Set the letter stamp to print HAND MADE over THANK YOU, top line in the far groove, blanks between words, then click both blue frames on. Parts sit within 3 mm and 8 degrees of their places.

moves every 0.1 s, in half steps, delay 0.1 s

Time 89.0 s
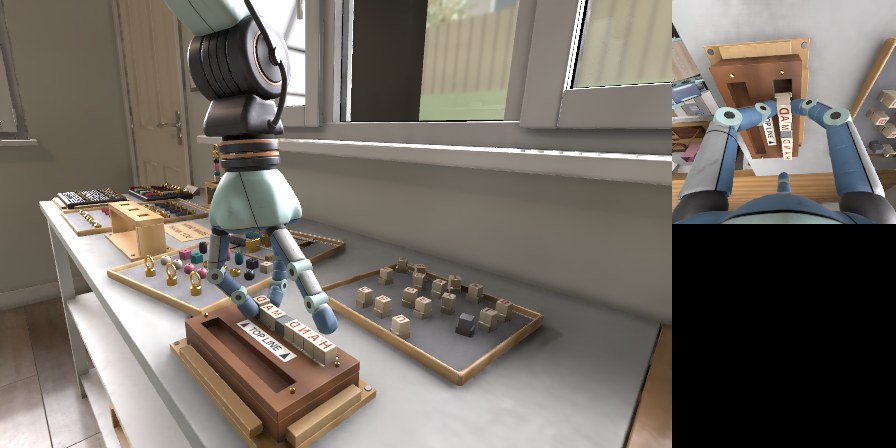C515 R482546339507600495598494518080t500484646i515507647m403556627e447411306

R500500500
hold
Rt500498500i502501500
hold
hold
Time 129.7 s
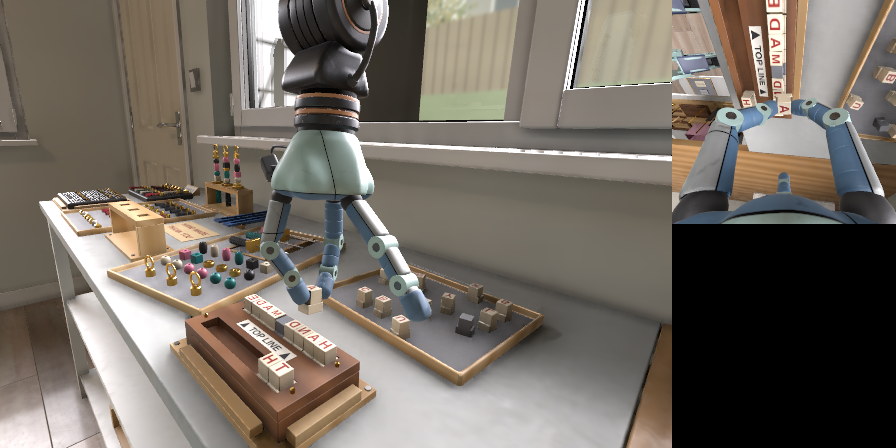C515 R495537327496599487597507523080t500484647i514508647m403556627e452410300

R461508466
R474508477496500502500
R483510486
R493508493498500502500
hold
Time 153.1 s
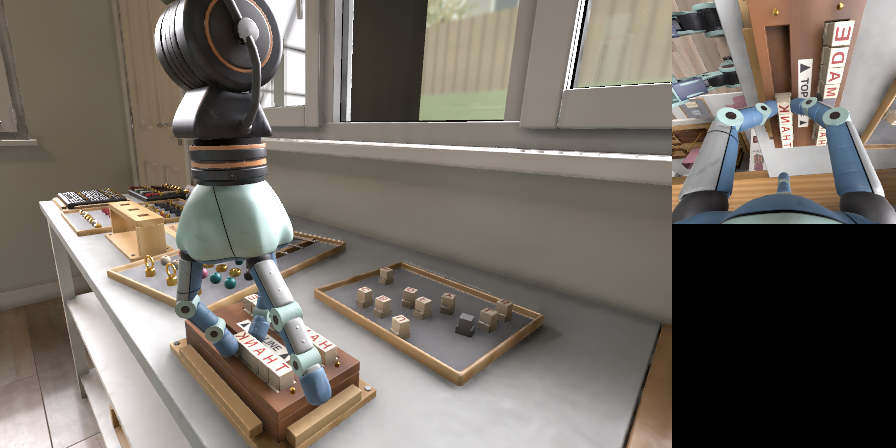C515 R481547322503600501599497517081t500484647i515507648m403556627e447407297

Rt500498499i502501500
hold
hold
Rt500497500
Rt500496501i501501500
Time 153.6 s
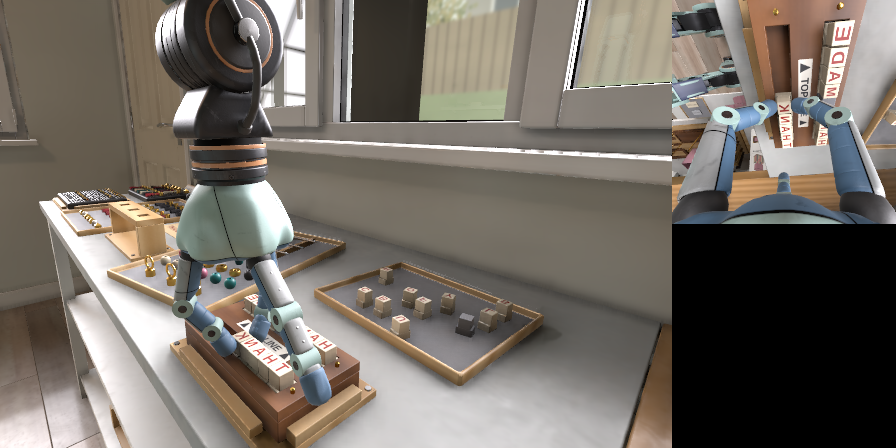C515 R481547322503600501599497517083t500482646i517508648m403556627e447407297

hold
Ri501502500
hold
Rt500501500
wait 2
R504482500500502500500
R510466503500510500500
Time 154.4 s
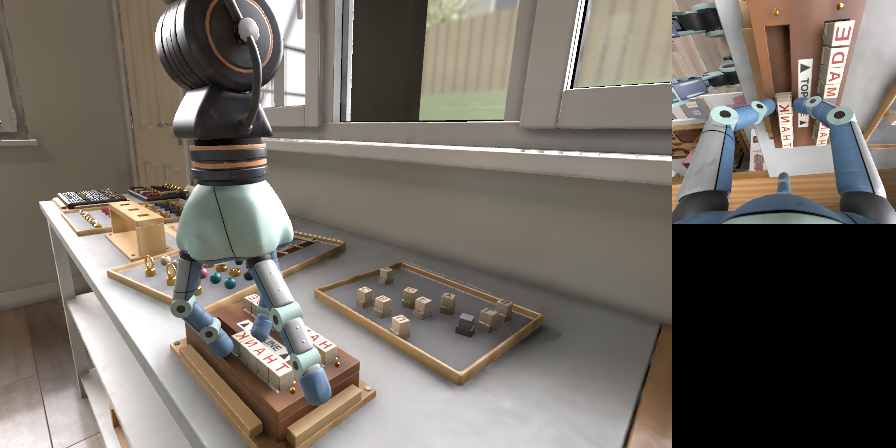C515 R481546322503600500599497517086t500479647i518510648m403556627e447407297

R531468511502530502500
R558476520502548502500
R586484529500560502500
R605492535500564502500
R613498538502560502500
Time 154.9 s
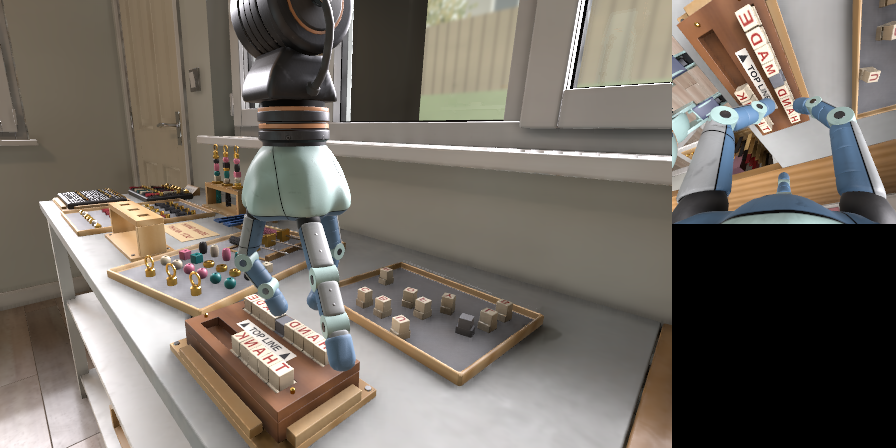C515 R496539327502600500597498477086t500480647i518510648m403556627e449407296

R613502540502558500500
R611506539502556500500
R609510539502556500500
R601514538500556500500
R589518533500556500500
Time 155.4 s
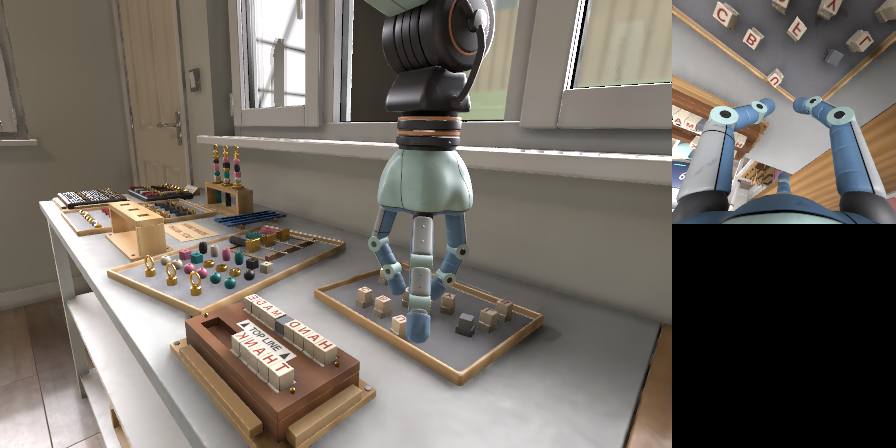C515 R526540338500600500571500429086t500480647i518510648m403556627e466422303

R566520525500548500500
R546520519502538498500
R529520513502524498500
R515518508500512498500
R506512503500506500500
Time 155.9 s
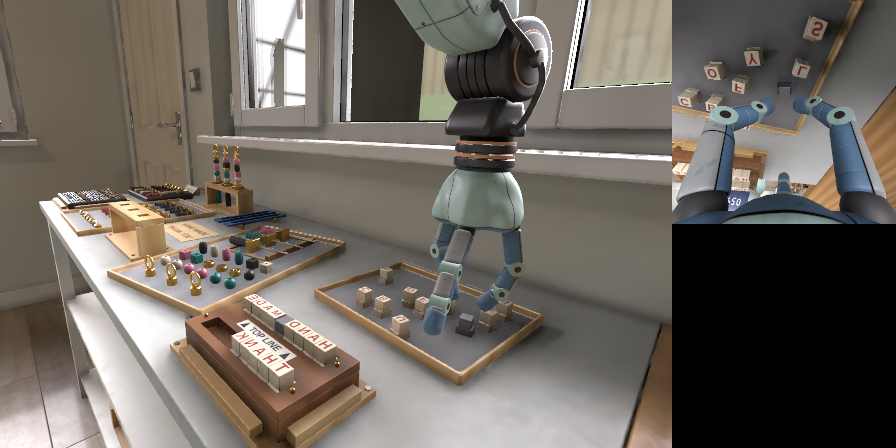C515 R540546344499600500542500409086t500480647i518510648m403556627e476436307

R502504500
hold
hold
hold
R500510502500498498500
R500520502500496498500
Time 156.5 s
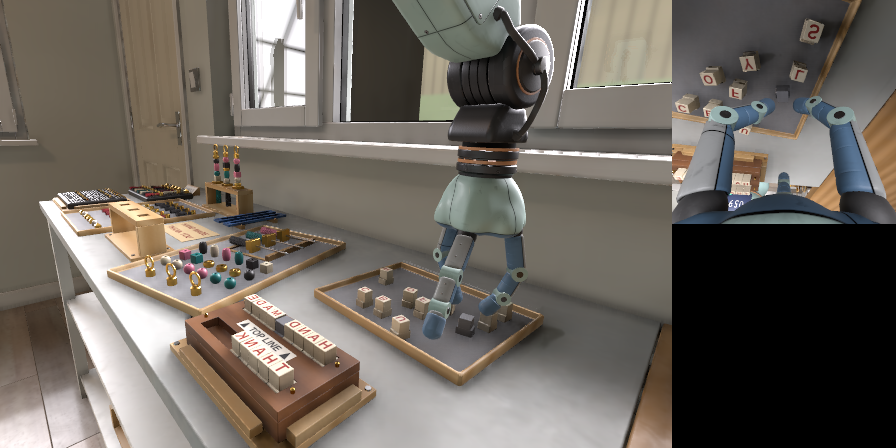C515 R541547344499600500540500408086t500480647i518510648m403556627e477438308

R502524502500496500500
R502522502
R500518500
R498512500
hold
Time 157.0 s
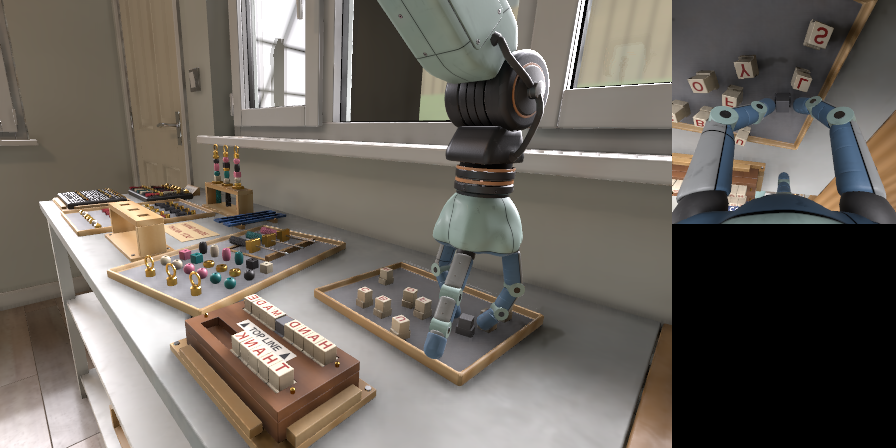C515 R541552345500600500542500409086t500480647i518510648m403556627e479441309

R500502500
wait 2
Rt500503500i497499499
hold
Rt500503500
Rt500503500i498499500
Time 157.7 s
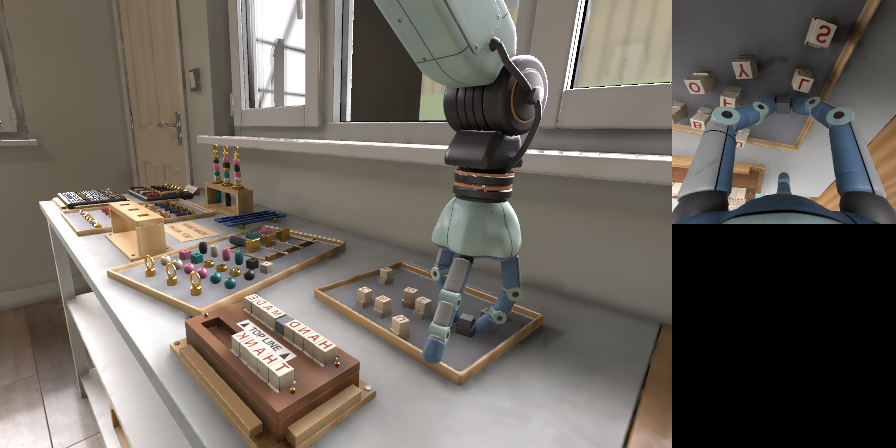C515 R541553344500600500542500409084t500482647i516510647m403556627e479441309

Ri498499500
Ri498498500
hold
Rt500502499i498497500
Rt500503498i498497499
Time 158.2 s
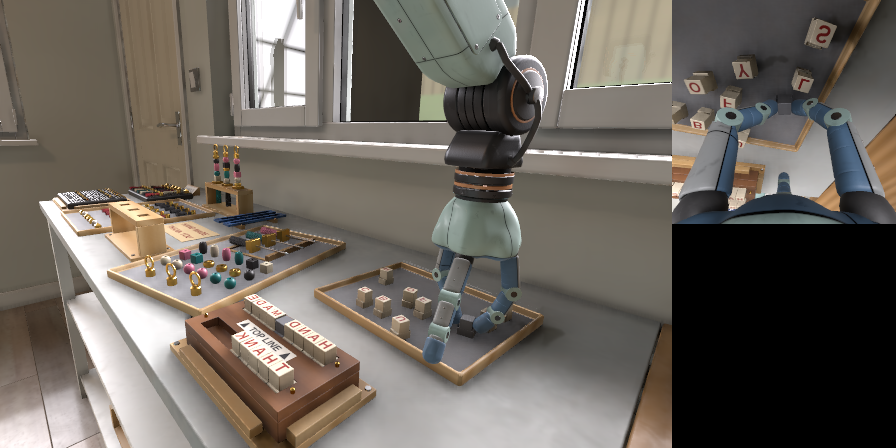C515 R541553344500600500542500409081t500484647i515509647m403556627e479441309

Ri497496499
hold
hold
R500482500
R498464500500498500500
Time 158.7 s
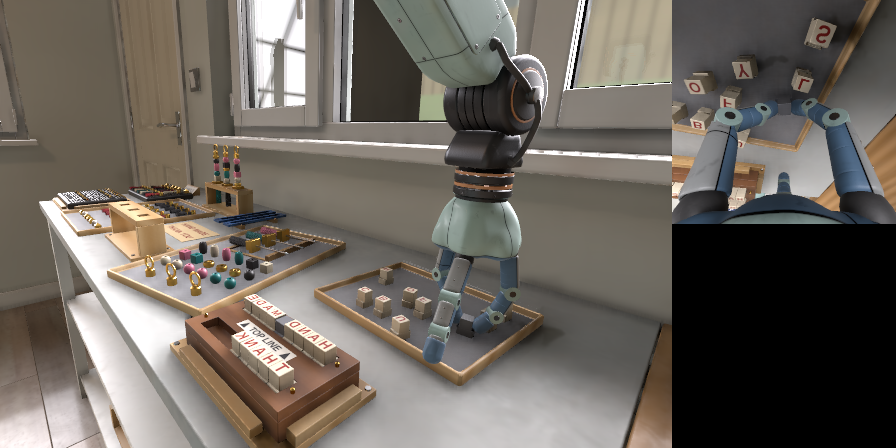C515 R541553344500600500542500409080t500485646i514508648m403556627e479441309

R482452494498484500500
R463450488496466502500
R436456481496450504500
R412468475493442505500
R398476472493442505500
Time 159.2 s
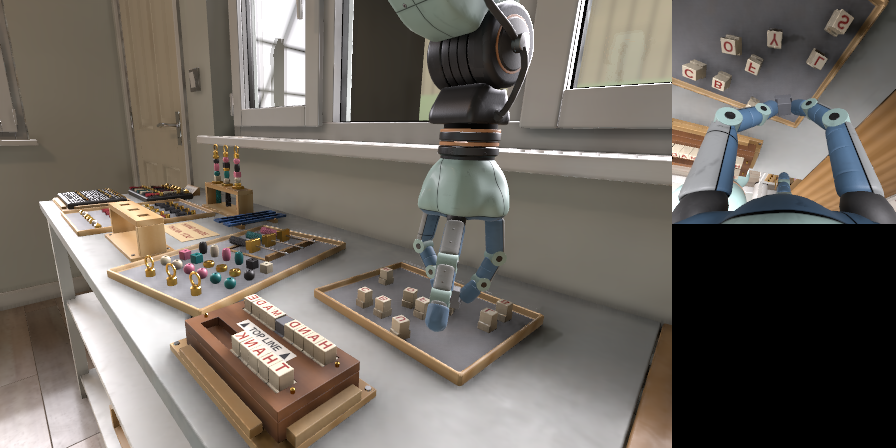C515 R533542342499600498562499421080t500485646i514508648m403556627e472430306

R394482471493444505500
R394488471495446508500
R392494471495450508500
R394498473495450508500
R398500476495448510500
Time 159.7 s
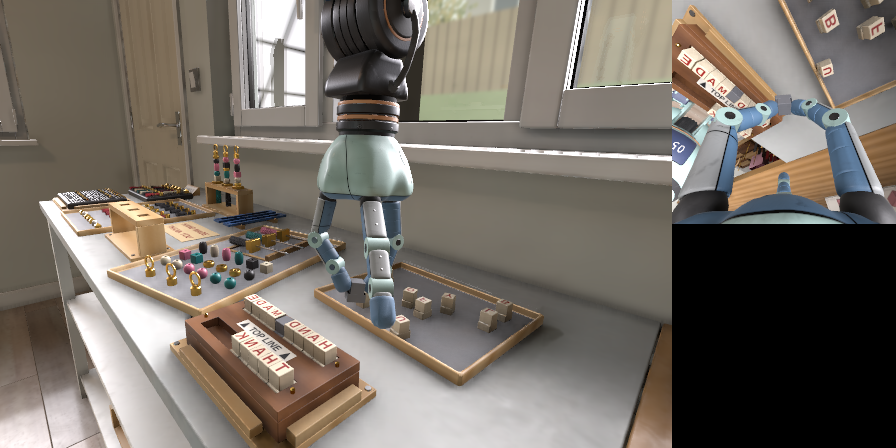C515 R504537334497600492593500463080t500485646i514508648m403556627e456414302

R408502477495448510500
R422504480495452510500
R441506486497460508500
R457508490497468508500
R473510493497478506500
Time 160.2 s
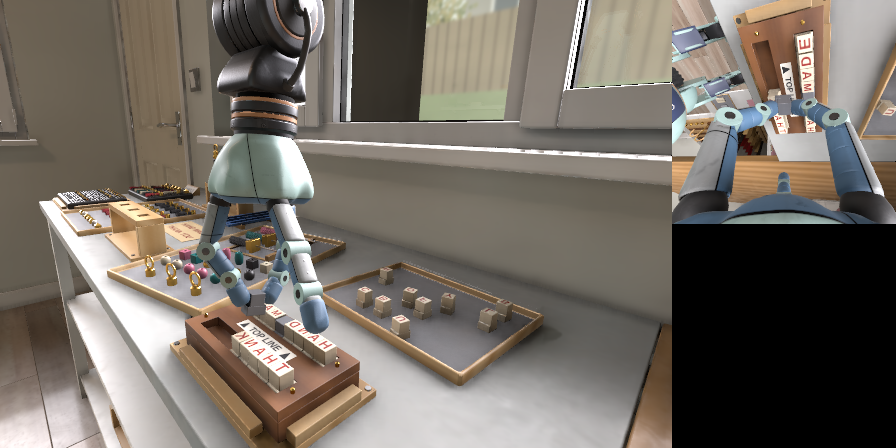C515 R480538327495599487599507511080t500485646i514508648m403556627e445407299

R484510498500486504500
R492508499
hold
hold
hold
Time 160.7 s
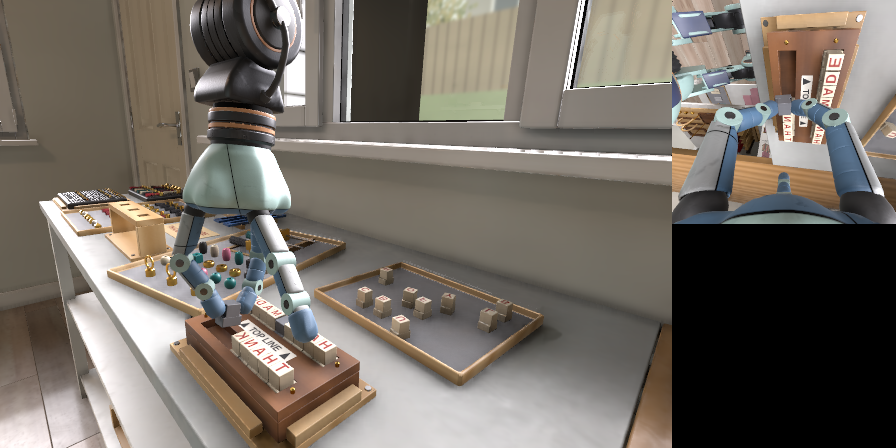C515 R477540327494599486598509520080t500485646i514508648m403556627e445407300

hold
R502510498504500496500
R502520498509500493500
R500520498509500495500
R500516498
R500510498
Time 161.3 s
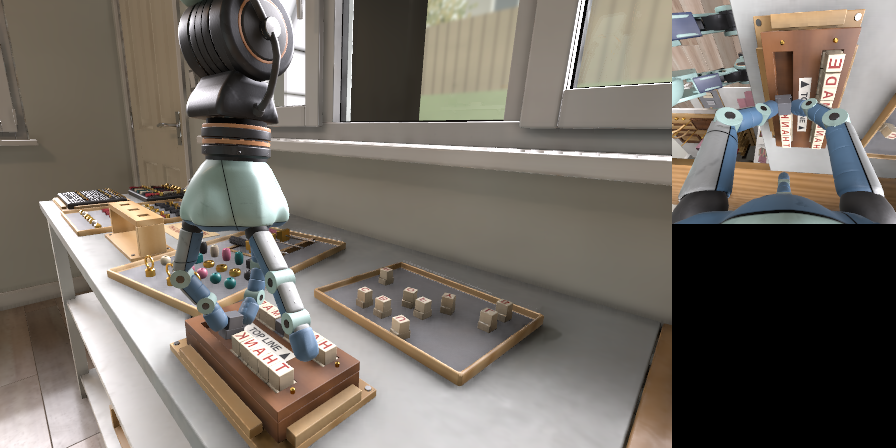C515 R477543326497600491598505520080t500485646i514508648m403556627e446407300

R500506500
R502504502
R504504502
R502504502
R502504500500500498500
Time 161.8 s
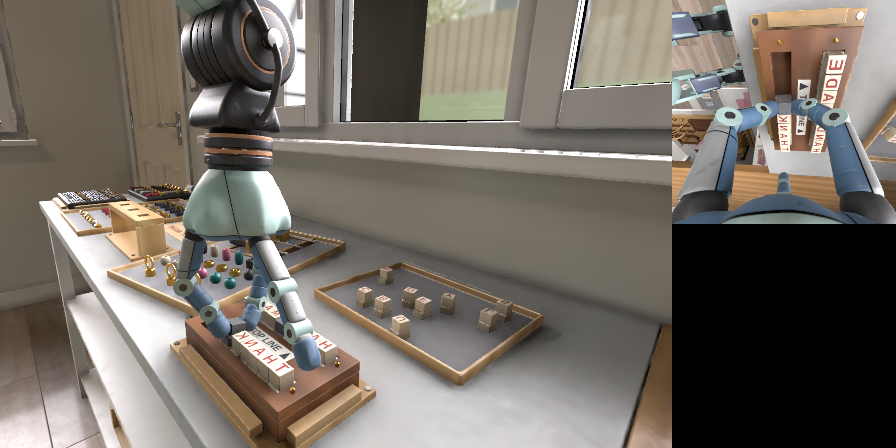C515 R478545327497600491598505520080t500485646i514508648m403556627e447408301

R498506496507500493500
R497508494513500487500
R499504490517500488500
R501502488517500492500
R503502492514502499500
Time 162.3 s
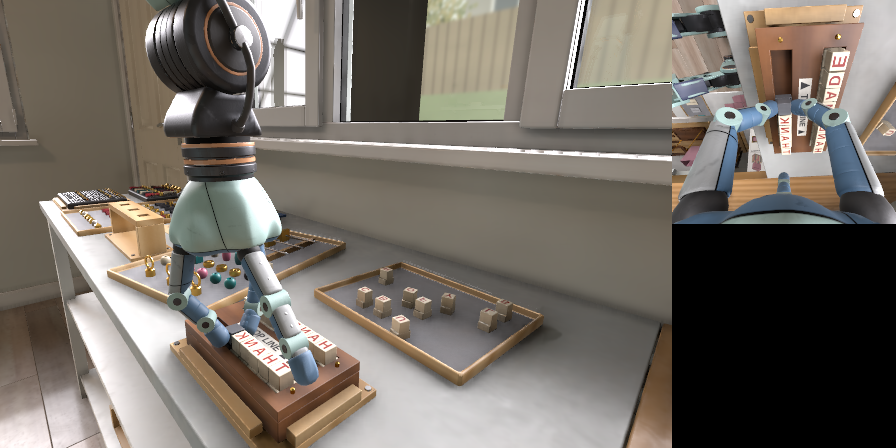C515 R478547325505600501598495520080t500484646i514508648m403556627e446407299

R502500496512500505500
R502500498
R502500500502500502500
R500500500
hold
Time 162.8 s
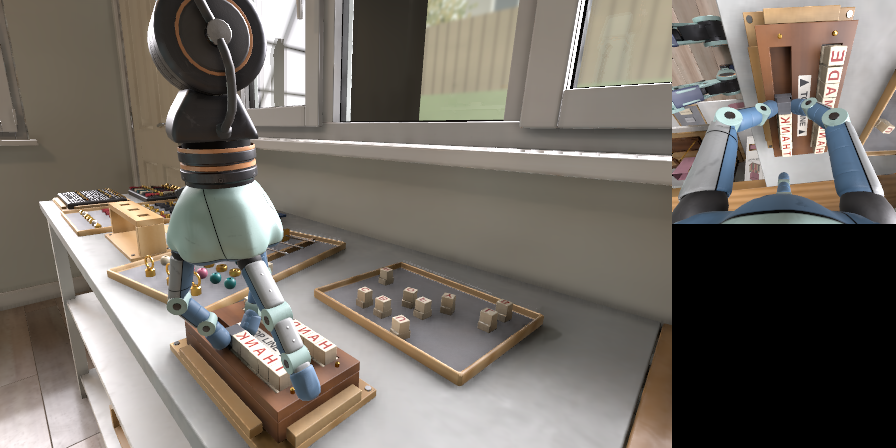C515 R478547325502600507598496519080t500484646i515508648m403556627e446406296

Rt500498499i502501500
hold
hold
Rt500497501i501501500
hold
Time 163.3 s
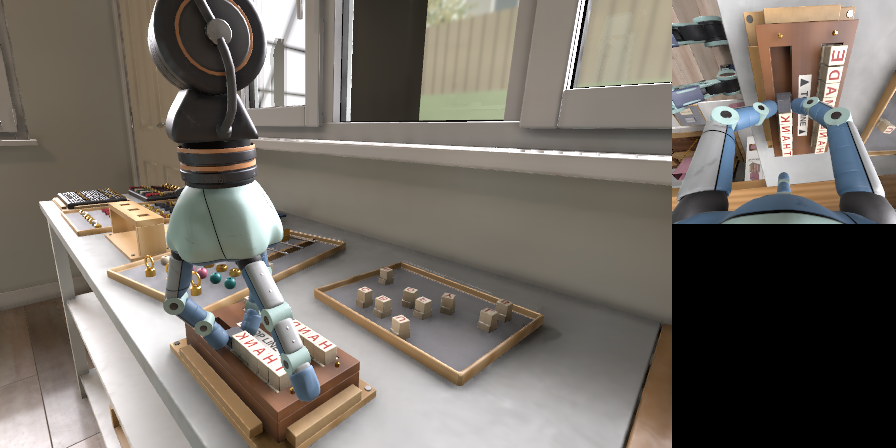C515 R478547325502600507598496519083t500482645i516509648m403556627e446406296

Ri502501500
Ri502501500
Rt500499500
Ri501501500
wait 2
R502484500
R508468505500498500500i500501499
R532466517498494500500
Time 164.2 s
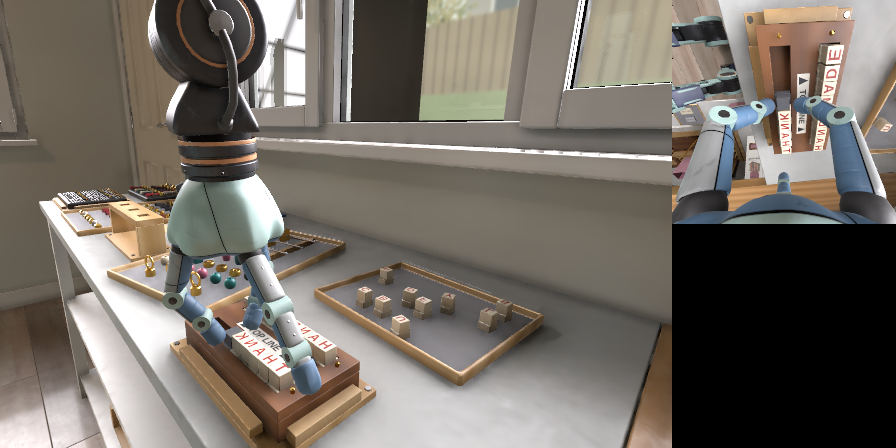C515 R478544325502600507598496519087t500479646i519510648m403556627e446405296

R561474532498490500500i500500499
R582484543496488500500
R592490548496488500500
R595494550498488500500
R597498550498490500500
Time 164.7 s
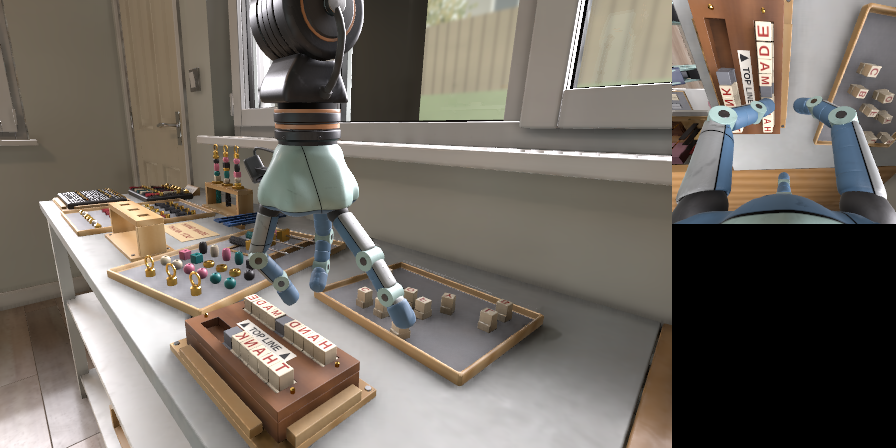C515 R498539335502600505596497529087t500479646i518511647m403556627e450409298

R595502550498490500500
R593504550498490500500
R594506548498490500500
R594510548498490500500
R588514545498490498500
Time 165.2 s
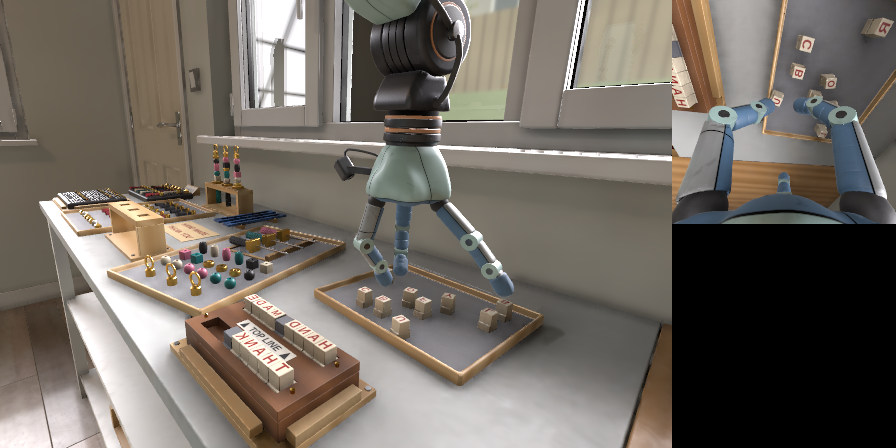C515 R524540349500600502592499538087t500479646i518511647m403556627e465423307

R578516542498490498500
R561518534498492498500
R550520525500492498500
R531518515500494500500
R515516510
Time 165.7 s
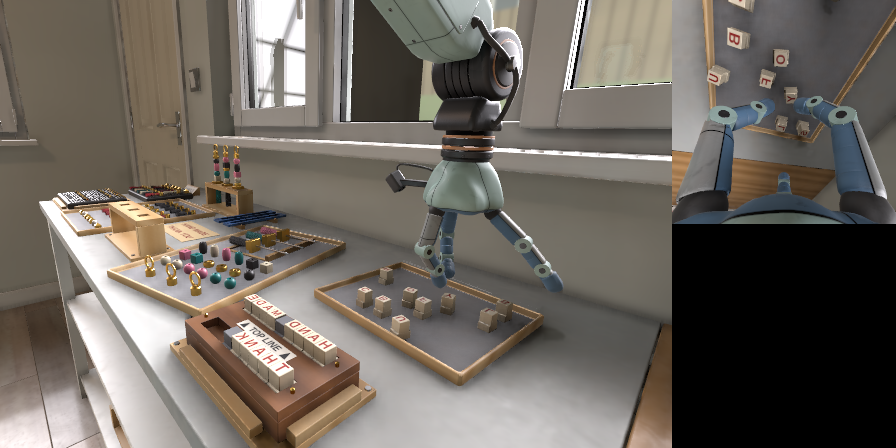C515 R541545358500600500589500546087t500479646i518511647m403556627e476442313

R506510505
hold
hold
hold
hold
R504508500500498500500
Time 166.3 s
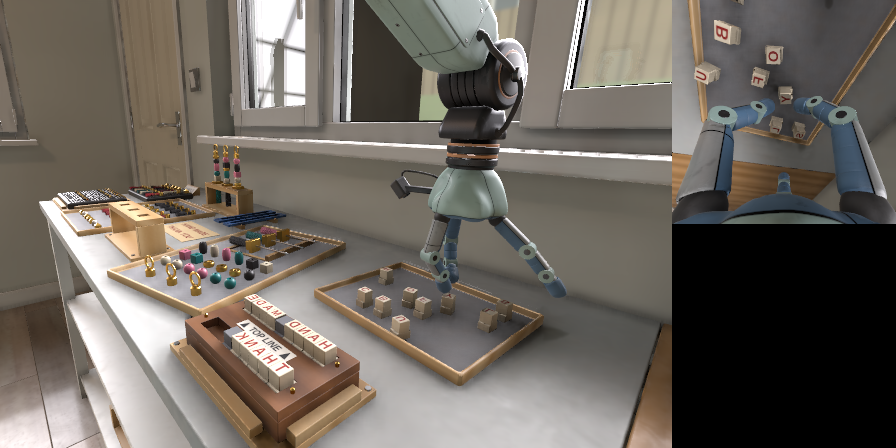C515 R542546359500600500589500546087t500479646i518511647m403556627e478446314

R506516501500496500500
R504524500
R500526500
R500520500
R500514500
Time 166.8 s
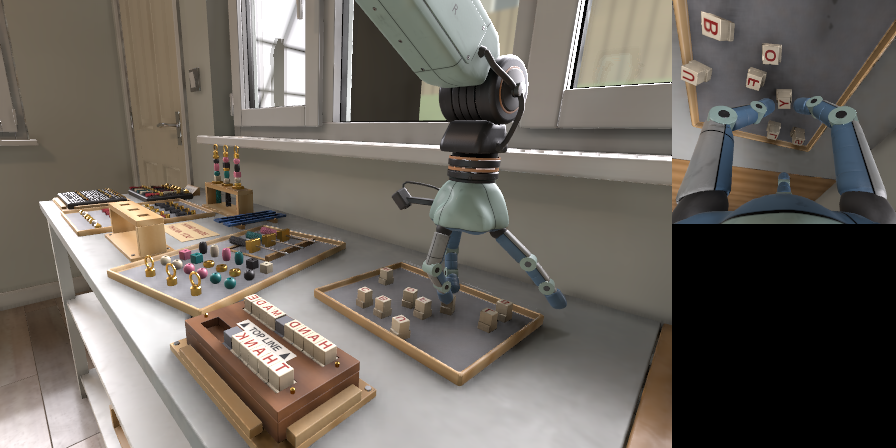C515 R543551359500600500588500548087t500479646i518511647m403556627e479449315

hold
hold
hold
Rt500502501i498499501
hold
hold
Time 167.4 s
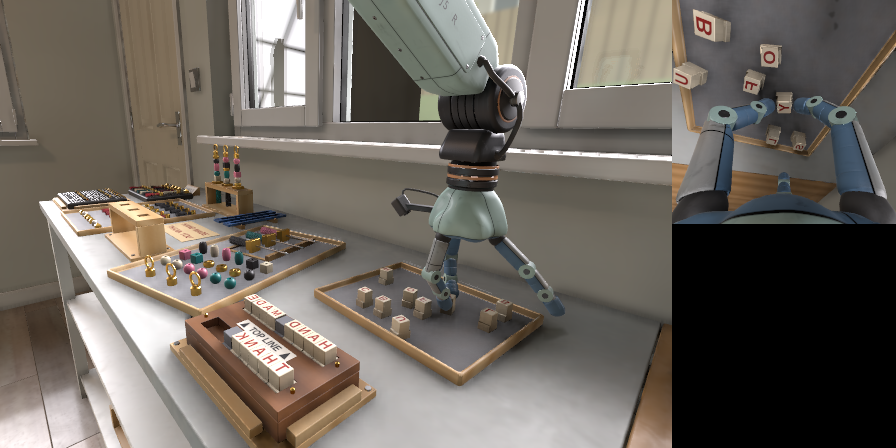C515 R543553359500600500588500548086t500479647i518510647m403556627e480450315

Rt500504500i497498500
Rt500504499i497498499
Ri497498499
hold
Rt500502499i496498498
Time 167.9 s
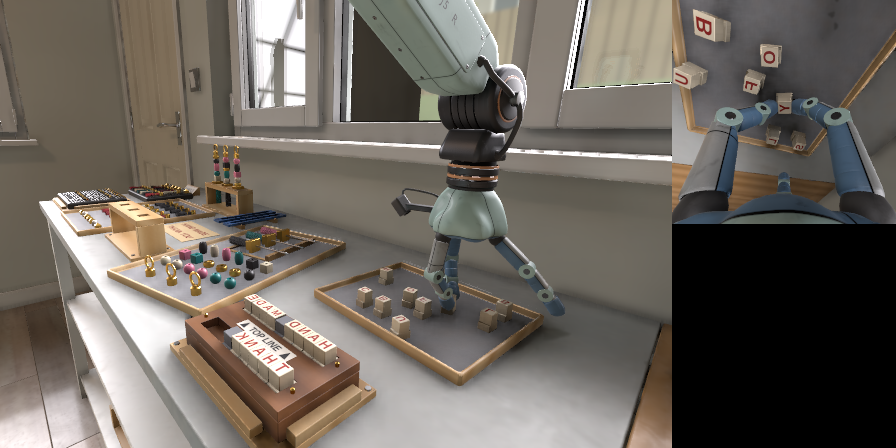C515 R543553359500600500588500548081t500484647i515509647m403556627e480450315

hold
Ri496497498
hold
Rt500502500i498496499
R500496500i499495499
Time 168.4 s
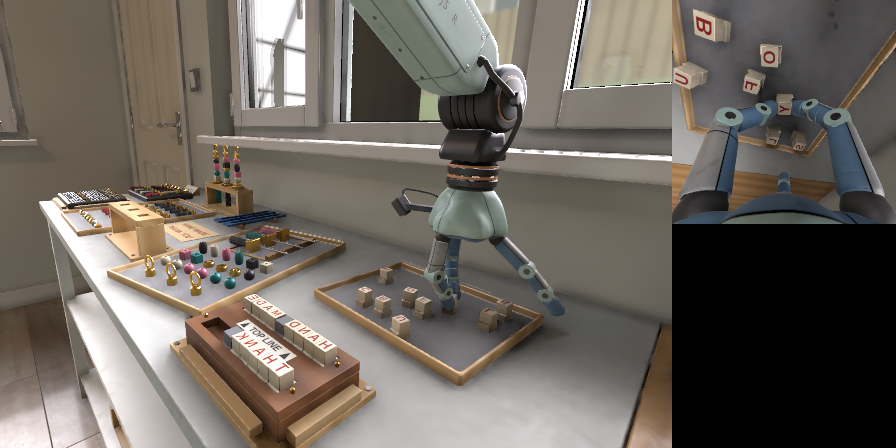C515 R543553359500600500588500548080t500484647i513509647m403556627e480450315

R500480500
R498464500500496500500
R488456497498476500500
R477458494496454500500
R467468491496438502500
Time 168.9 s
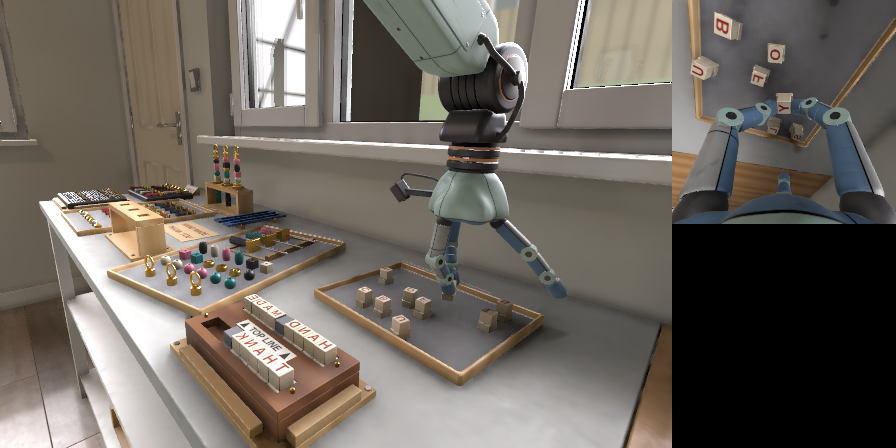C515 R542546358500600499584500554080t500484647i515507647m403556627e478446314

R459478490496430504500
R451484485496426504500
R444486482496426504500
R436488481496426504500
R430490479493426505500
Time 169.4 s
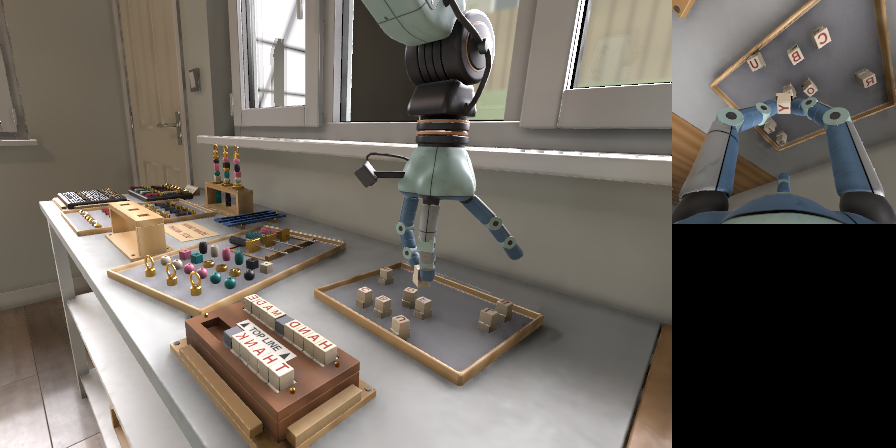C515 R530540355499600496534504594080t500484647i515507647m403556627e470433312

R428490477493426507500
R424492476495426508500
R420494474495426508500
R418496472495426510500
R420498472495428510500
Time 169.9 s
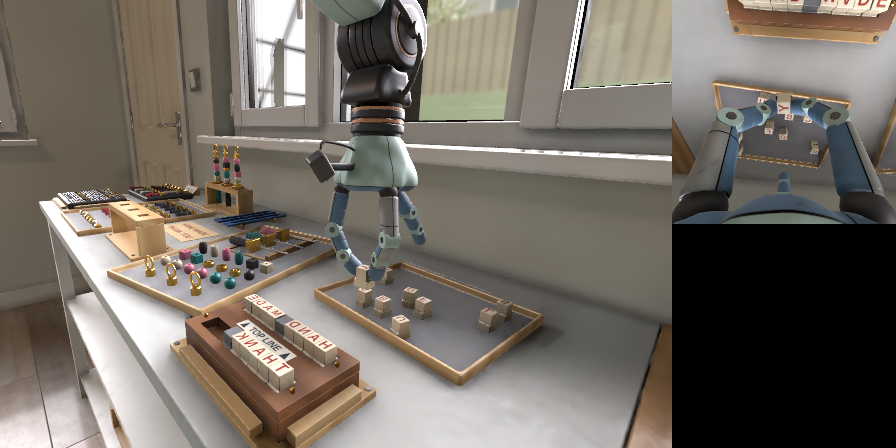C515 R510537348499600491464508593080t500484647i515507647m403556627e459421309

R422498474495428510500
R424500474497428512500
R426502474497428514500
R430502473497426514500
R438504476497428512500
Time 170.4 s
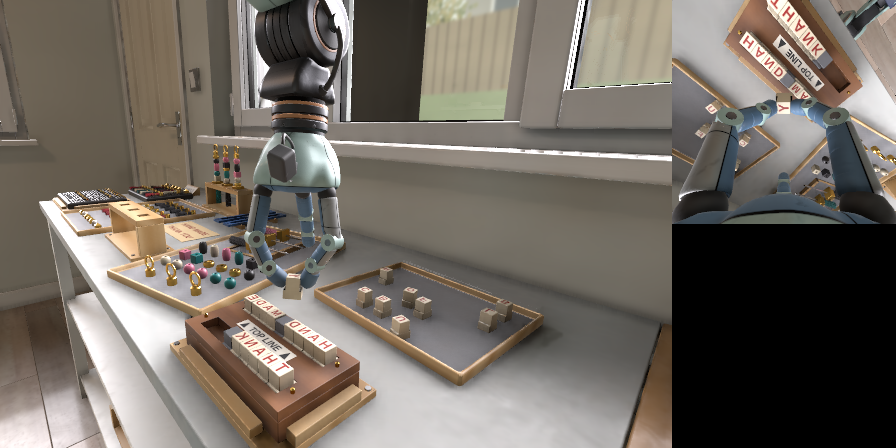C515 R488537340497599486412504547080t500484647i515507647m403556627e449412305

R448504481497434512500
R457504484497440512500
R467506487497450510500
R475506489497462510500
R481508492499474508500
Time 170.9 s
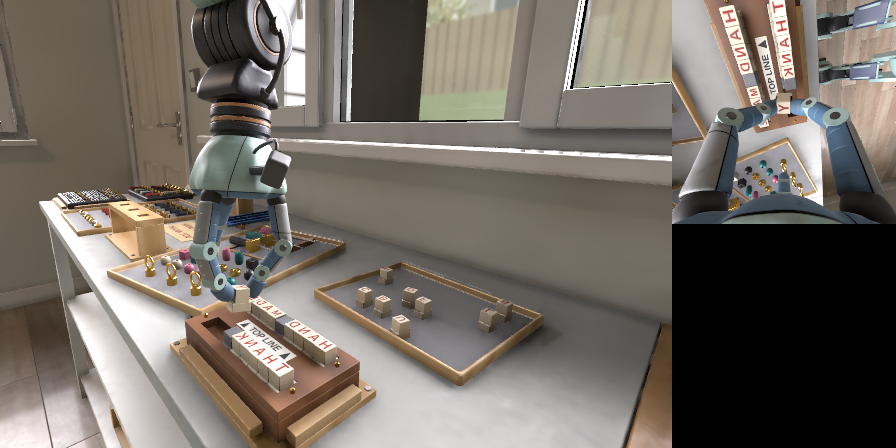C515 R475538334497598481401495489080t500484647i515507647m403556627e444408304

R488508495500484504500
R494504497
R498502500500498500500
hold
hold
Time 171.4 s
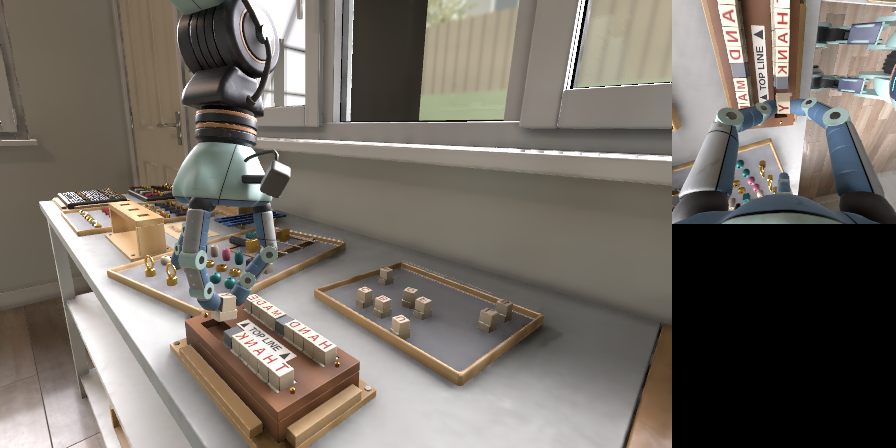C515 R472540333496598480404491475080t500484647i515507647m403556627e443408304

hold
R498508500502502498500
R498518502506504499500
R500520502
R500516500
R500510500
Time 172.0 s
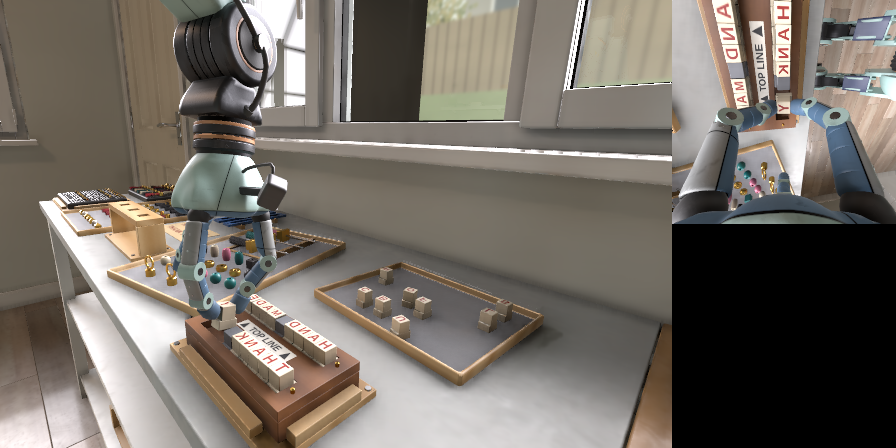C515 R471543333496598483403492477080t500484647i515507647m403556627e444409305

R500506500
R502504500
R504504502
R504504502
R500504500502500498500
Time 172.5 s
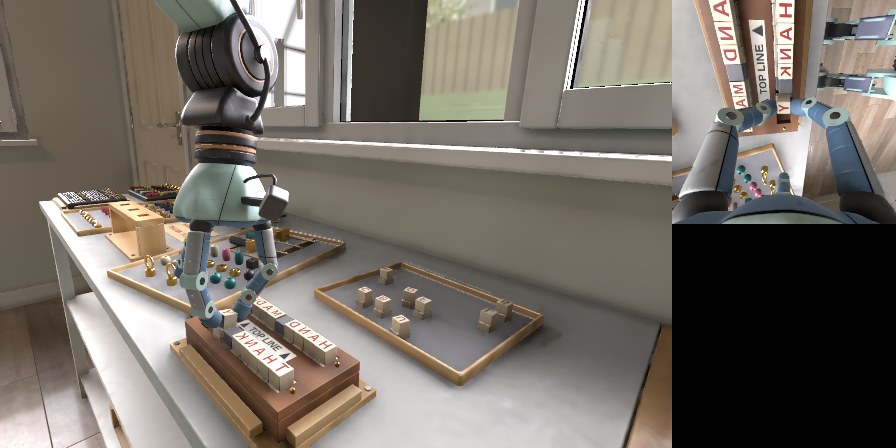C515 R472545333496598483403492477080t500484647i515507647m403556627e445410306

R498506496507500493500
R497508492513500487500
R499506490518500486500
R501502490519500492500
R503502492514500499500
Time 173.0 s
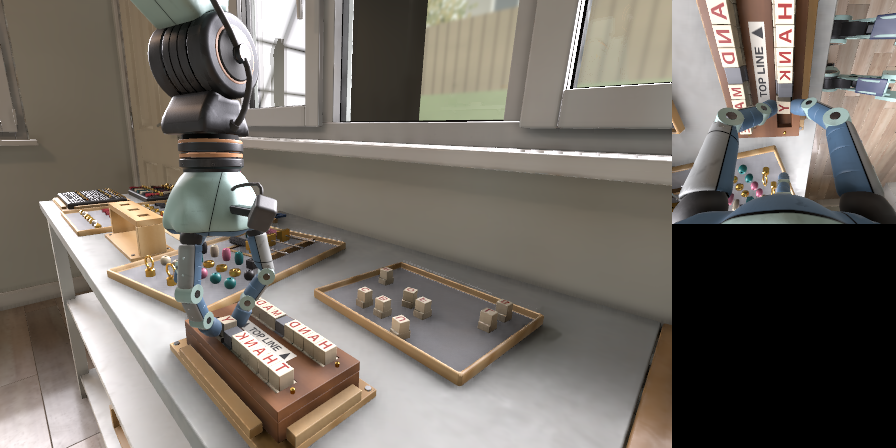C515 R472546332504600492403502477080t500484647i515507647m403556627e444408304

R502504496510500505500
R502502500506500505500
hold
Rt500501499i498500500
Ri497500499
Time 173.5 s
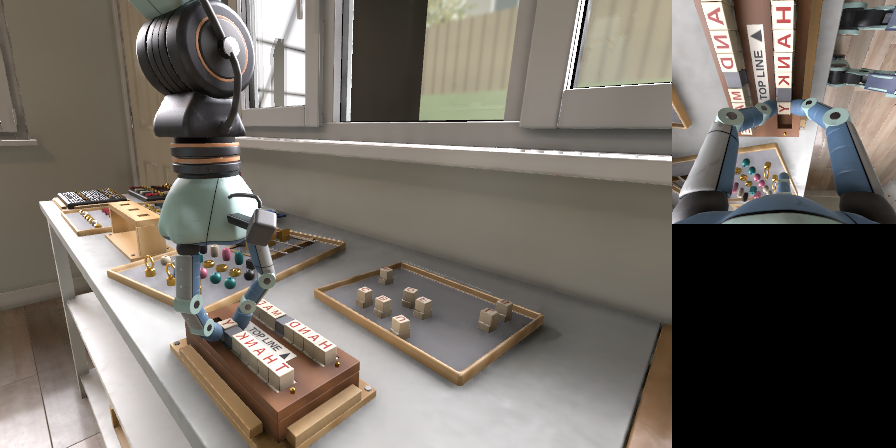C515 R472547332502600500403502477080t500484647i514508647m403556627e444407301

Rt500498500i501502500
Rt500498500i502501500
Ri503499500
Rt500498500i503498500
Ri503498500
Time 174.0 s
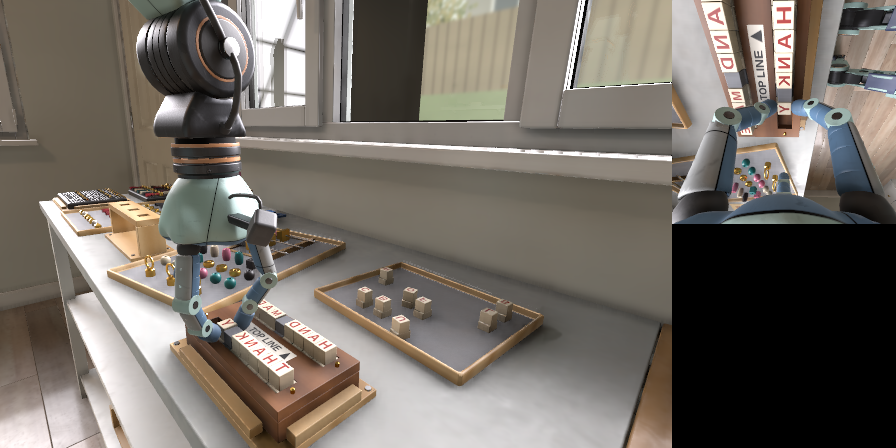C515 R472547332502600500403502477083t500482647i516509647m403556627e444407301

Rt500498500i503499500
Rt500497500i502500500
Rt500497500i502502500
Rt500497500i500502500
hold
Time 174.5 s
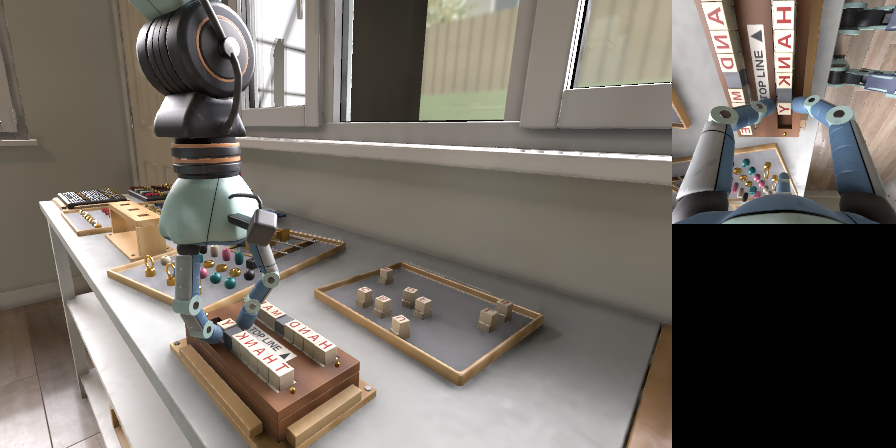C515 R472547332502600500403502477086t500479647i519508647m403556627e444407301

Ri499501500
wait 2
R502484500500504500500
R506468503500512502500
R515470510502532502500t500501500
R525482515502552500500
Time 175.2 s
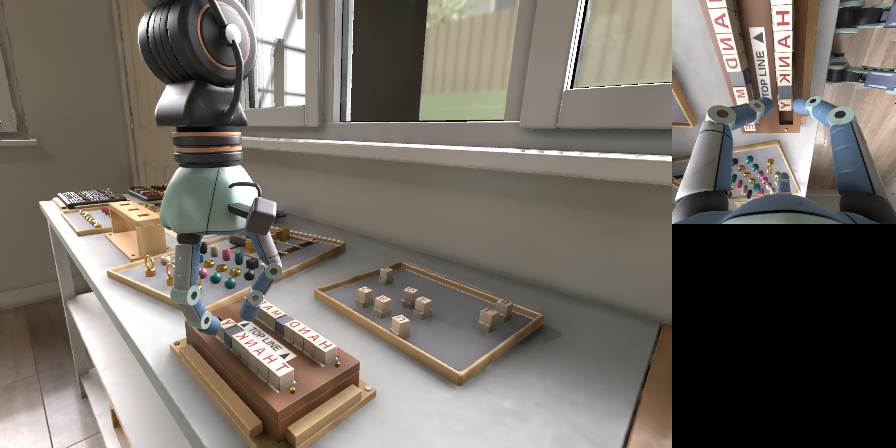C515 R473543332502600500402502481088t500477647i518510647m403556627e443406299

R534488520502566500500t500502500
R542490524502572502500
R548492527500574502500
R551494527500574500500
R555496530502574500500
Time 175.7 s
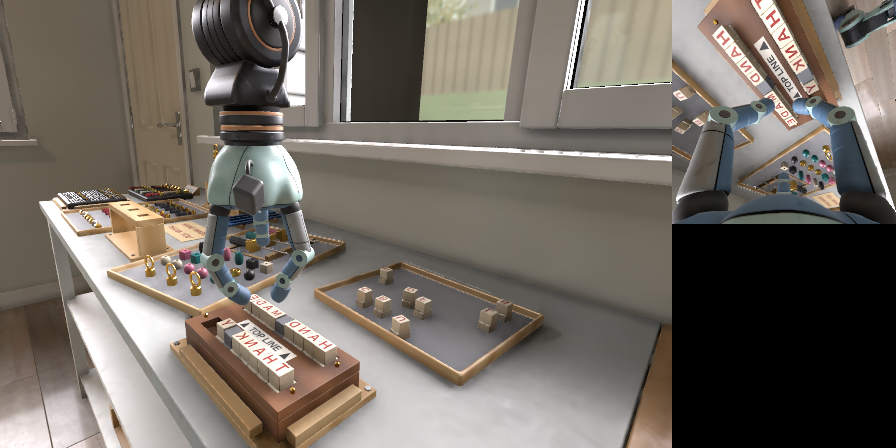C515 R483540338501600500409501541086t500479647i518510647m403556627e446407300

R561496532502576500500
R563498533502576500500
R563500533502576500500
R565500533502576500500
R565502533500574500500
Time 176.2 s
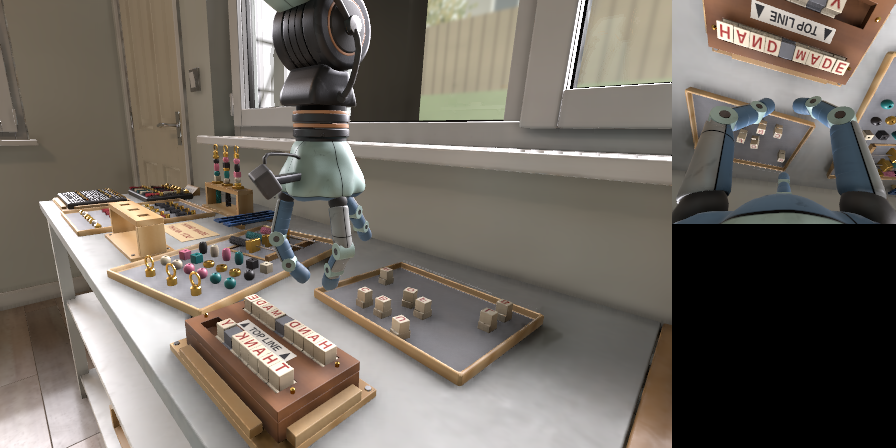C515 R499539347501600500458500591086t500479647i518510647m403556627e453414305

R563504531500574500500
R561506528502574500500
R559506528502576500500
R553508528502576500500
R548510525502574500500
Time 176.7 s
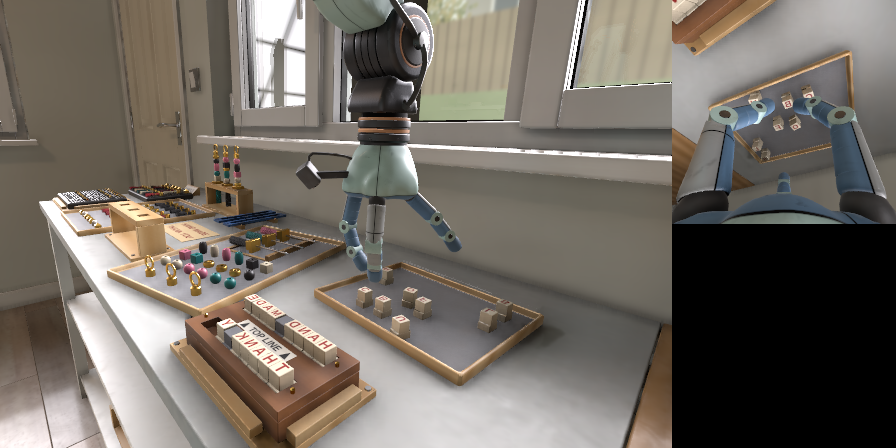C515 R516540355500600500528500596086t500479647i518510647m403556627e463425311

R544510521500574500500
R539512516500570500500
R531512513500562500500
R523512512502552500500
R517512510502542498500
